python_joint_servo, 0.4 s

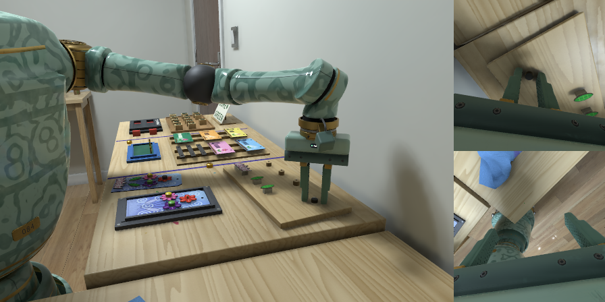R joints 162 59 -121 128 158 -109 96, 385 -256 1025, 0 0 -100, 0 -100 0, 110. L joints 93 17 -70 49 109 -115 -26, 681 189 825, 0 -1 -100, -100 6 0, 25. Torso joints 198. Base. Camera 702 -398 1103, -30 90 -31, 95 30 -3
right.servo_j([2.828, 1.030, -2.115, 2.240, 2.758, -1.902, 1.680])
right.gripper.move(0.110)
left.servo_j([1.627, 0.296, -1.228, 0.849, 1.909, -2.009, -0.454])
left.gripper.move(0.025)
torso.move(0.198)
base.move(0.000, 0.000, 0.000)

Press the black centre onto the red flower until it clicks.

left.servo_j([1.628, 0.292, -1.228, 0.841, 1.909, -2.009, -0.458])
left.gripper.move(0.007)
